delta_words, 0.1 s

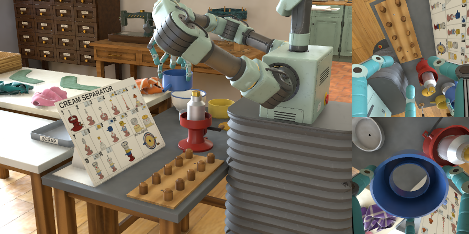R 4 420 1805, -1 100 1, -37 0 -93, 117, tips 0 -69 148, 57 32 147, -56 32 147. L -21 294 1446, 0 100 0, -96 0 29, 67, tips 0 42 146, 36 -21 146, -36 -21 147. Base. Camera 675, 0 32 95, 100 0 0

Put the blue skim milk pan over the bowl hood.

R right 33 up 31 near 52 tipaway 0 close 15t500521502i470481498m530484499 L right 0 open 1t500500500i500500500m500499500 B500500500
